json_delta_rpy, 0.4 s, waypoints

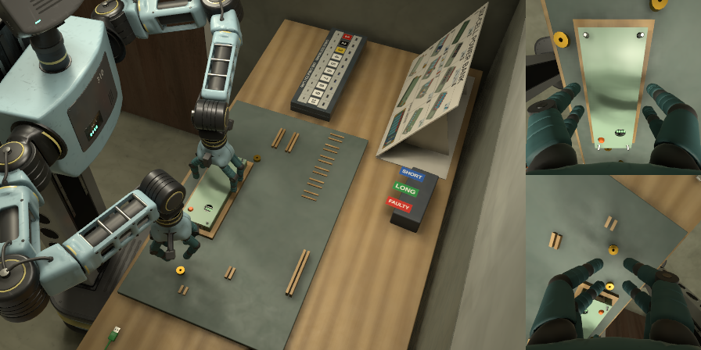R 373 -226 94, 0 0 -100, -93 -36 0, 26, tips 19 -21 131, 19 21 131, -19 21 131, -19 -21 131. L 394 12 65, 0 -1 -100, 99 -15 0, 88, tips 18 52 131, 19 -52 131, -19 -52 132, -19 52 132. Base. Camera 716 -782 1199, -15 58 -80, 97 25 0

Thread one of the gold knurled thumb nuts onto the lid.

{"right": {"thumb": {"thumb_x": 0.0, "thumb_y": 0.1, "thumb_z": 0.0}, "middle": {"middle_x": 0.0, "middle_y": 0.9, "middle_z": 0.0}, "ring": {"ring_x": 0.0, "ring_y": -0.1, "ring_z": 0.0}}, "left": {"position": {"x": -0.3, "y": -0.1, "z": 11.5}, "rotation": {"roll": 0.1, "pitch": 0.1, "yaw": 0.0}, "grip": 0.79, "thumb": {"thumb_x": 0.0, "thumb_y": 0.8, "thumb_z": -0.1}, "index": {"index_x": 0.0, "index_y": -0.3, "index_z": -0.1}, "middle": {"middle_x": 0.0, "middle_y": 0.1, "middle_z": 0.0}, "ring": {"ring_x": 0.0, "ring_y": 0.3, "ring_z": -0.1}}}
